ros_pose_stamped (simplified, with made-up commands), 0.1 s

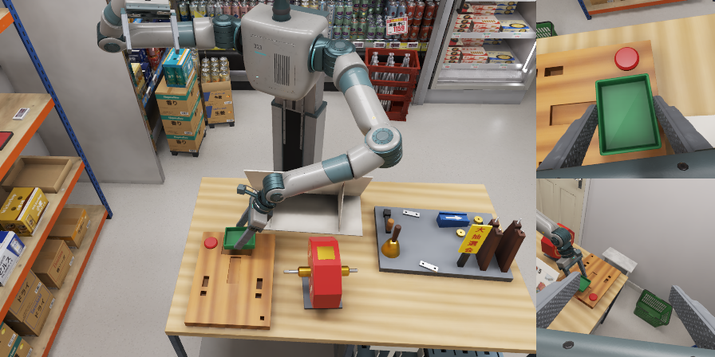R 511 -198 610, 66 56 -51, 72 -66 20, 128. L 676 158 90, 25 -41 -88, -88 -46 -3, 79. Base. Camera 1337 666 1216, -60 -35 -72, -48 88 -3
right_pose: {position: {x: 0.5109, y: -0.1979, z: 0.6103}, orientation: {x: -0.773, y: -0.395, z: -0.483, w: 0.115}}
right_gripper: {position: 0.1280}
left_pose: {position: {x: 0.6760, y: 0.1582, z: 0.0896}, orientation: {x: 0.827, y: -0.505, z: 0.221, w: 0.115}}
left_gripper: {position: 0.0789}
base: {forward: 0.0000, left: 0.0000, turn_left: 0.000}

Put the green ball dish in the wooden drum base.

right_pose: {position: {x: 0.5107, y: -0.1981, z: 0.6103}, orientation: {x: -0.773, y: -0.395, z: -0.483, w: 0.115}}
left_pose: {position: {x: 0.6807, y: 0.1475, z: 0.0698}, orientation: {x: 0.813, y: -0.524, z: 0.224, w: 0.118}}
left_gripper: {position: 0.0691}
base: {forward: 0.0000, left: -0.0001, turn_left: 0.000}
